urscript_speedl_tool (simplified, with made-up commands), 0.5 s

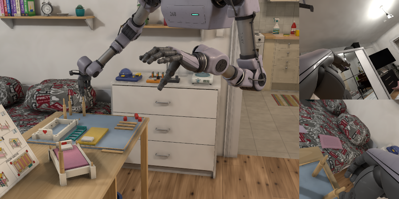R -407 525 1917, 0 100 0, -32 0 95, 30, tips 15 25 124, 22 70 125, 5 69 125, -11 40 66, -27 37 59. L 10 202 961, -77 54 -33, 41 82 39, 96, tips 15 12 123, 26 -105 124, 5 -106 125, -16 -106 122, -40 -102 103. Base. Camera 679, 0 28 96, 100 0 0

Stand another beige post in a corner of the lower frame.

right: speedl(in_tool([-0.001, 0.000, 0.112, 0.01, 0.01, 0.00]), a=5)
right: rq_move(171)
right: set_thumb([0.000, 0.000, 0.000])
right: set_index([0.000, 0.000, 0.000])
right: set_middle([0.000, 0.000, 0.000])
right: set_ring([0.000, 0.000, 0.000])
right: set_little([0.000, 0.000, 0.000])
left: speedl(in_tool([0.000, 0.000, 0.000, 0.00, 0.00, 0.00]), a=5)
left: rq_move(0)
left: set_thumb([0.000, 0.000, 0.000])
left: set_index([0.000, 0.000, 0.000])
left: set_middle([0.000, 0.000, 0.000])
left: set_ring([0.000, 0.000, 0.000])
left: set_little([0.000, 0.000, 0.000])
set_base([0.000, 0.000, 0.000])
